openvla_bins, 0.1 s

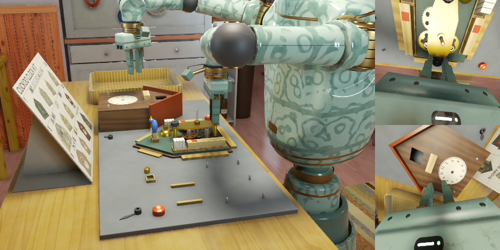R -173 -181 1292, 0 93 36, -69 27 -68, 21. L 77 -22 1136, 0 93 37, -13 -36 92, 23. Base. Camera 475, -1 -93 -36

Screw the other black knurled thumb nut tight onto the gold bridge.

128 128 128 128 128 128 50 128 128 128 128 167 144 42 128 128 128
